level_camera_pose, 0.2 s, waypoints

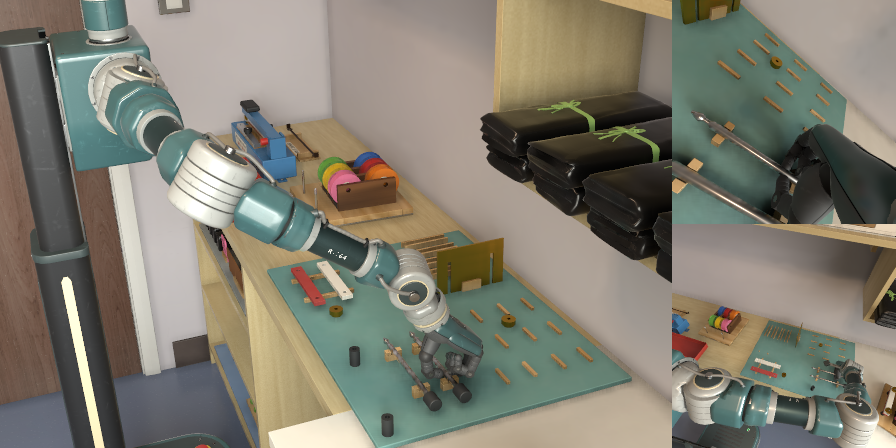R 140 820 1135, -16 99 -6, 93 17 34, 0, tips 18 35 106, 19 55 108, 6 44 68, -10 40 60, -21 40 54. Base. Camera 833, -2 43 90, 100 4 0
R535705534484599494593517534000t500500500i500500500m500500500r500500500l500500500 B500500500

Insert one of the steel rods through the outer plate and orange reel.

R530697551483598494593518534000t500502499i500498498m500501496r500502497l500501498
